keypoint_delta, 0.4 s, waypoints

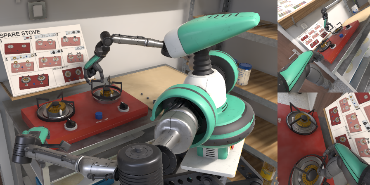R -183 582 1274, 26 97 -3, -96 26 9, 30, tips 14 16 124, 15 77 126, 6 45 62, -10 43 56, -22 42 51. L -284 608 762, -6 92 39, 13 39 -91, 90, tips 15 6 125, 21 -99 126, 4 -99 125, -12 -100 122, -28 -99 104. Base. Camera 729, 2 44 90, 100 -5 0

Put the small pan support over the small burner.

R499502500490502502519496501t501519497i502480497m500500500r500500500l501499501 L500500500t500500500i500500500m500500500r500500500l500499500 B500500500
